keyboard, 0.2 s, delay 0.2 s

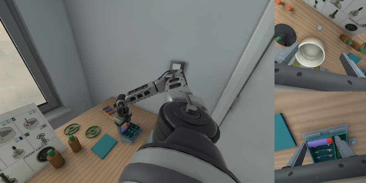R -83 491 413, 0 100 0, 54 0 84, 74. L -421 271 79, 0 100 0, 26 0 97, 110. Base. Camera 1333, 0 48 88, 100 0 0

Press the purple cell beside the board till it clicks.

R> r4 z5
